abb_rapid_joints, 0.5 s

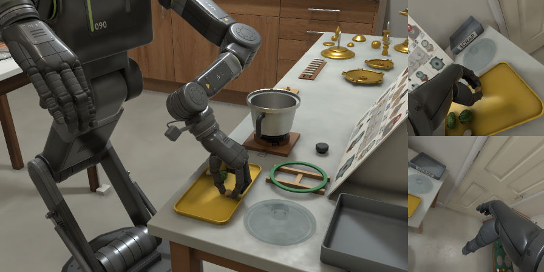R joints 51 76 -25 117 -108 86 -147, 424 -380 320, 0 0 -100, 100 0 0, 96, tips 15 -12 123, 21 106 124, 4 106 125, -13 107 122, -28 104 102. L joints 62 5 -91 83 25 -87 98, 479 -46 20, 0 0 -100, -96 -26 0, 12, tips 15 -34 124, 24 -62 125, 6 -61 125, -10 -40 60, -21 -39 54. Torso joints 340. Base. Camera 991 -700 584, -59 67 -46, 76 65 -3
T_ROB_R: MoveAbsJ [50.9,75.9,-25.3,117.5,-107.6,86.3,-147.4], vmax, fine, tool0;
T_ROB_R: g_MoveTo 96.0;
T_ROB_R: Set_thumb [15.0,-12.0,123.1];
T_ROB_R: Set_index [21.1,105.6,124.2];
T_ROB_R: Set_middle [4.0,106.3,125.3];
T_ROB_R: Set_ring [-12.5,106.7,121.6];
T_ROB_R: Set_little [-28.1,104.4,102.2];
T_ROB_L: MoveAbsJ [61.5,5.2,-90.6,82.5,24.7,-87.3,97.6], vmax, fine, tool0;
T_ROB_L: g_MoveTo 12.2;
T_ROB_L: Set_thumb [15.2,-34.1,124.1];
T_ROB_L: Set_index [23.5,-61.5,124.9];
T_ROB_L: Set_middle [5.8,-61.2,125.3];
T_ROB_L: Set_ring [-9.6,-39.7,59.9];
T_ROB_L: Set_little [-20.7,-39.0,54.4];
Set_torso [339.8];
Set_base [0.0,0.0,0.0];

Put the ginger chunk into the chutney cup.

T_ROB_R: MoveAbsJ [50.9,75.9,-25.3,117.5,-107.6,86.4,-147.4], vmax, fine, tool0;
T_ROB_L: MoveAbsJ [63.2,8.1,-88.7,88.2,26.3,-90.8,96.8], vmax, fine, tool0;
T_ROB_L: g_MoveTo 0.0;
T_ROB_L: Set_thumb [15.9,-44.6,121.0];
T_ROB_L: Set_index [22.8,-56.7,123.4];
T_ROB_L: Set_middle [5.6,-55.5,123.3];
T_ROB_L: Set_ring [-9.5,-40.7,57.4];
T_ROB_L: Set_little [-20.9,-40.0,52.0];
